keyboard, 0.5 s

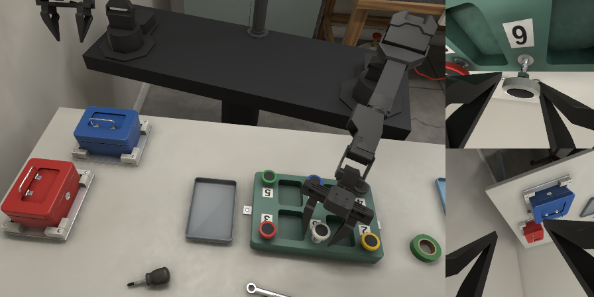R -413 515 795, -3 84 -55, 99 -5 -15, 66. L 225 674 294, -32 79 -53, 86 0 -52, 52. Camera 748, 2 78 62, 100 -2 0

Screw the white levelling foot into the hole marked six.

L> a20 r11 s24 k6 q2 j4 x10
